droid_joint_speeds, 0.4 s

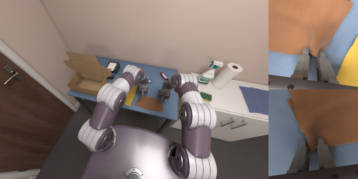R joints -10 57 28 66 0 29 9, 506 -113 814, -1 0 -100, 0 100 0, 22. L joints -15 58 29 63 0 30 15, 509 68 815, 0 0 -100, 0 100 0, 20. Torso joints 772. Base. Camera 13 17 1637, 55 14 -82, 24 -97 0

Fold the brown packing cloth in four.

[0.05, -0.01, 0.01, 0.02, 0.02, -0.01, -0.07, 0.60, 0.04, -0.02, 0.01, 0.02, 0.00, -0.01, -0.05, 0.60, 0.000, 0.000, 0.000, 0.000]
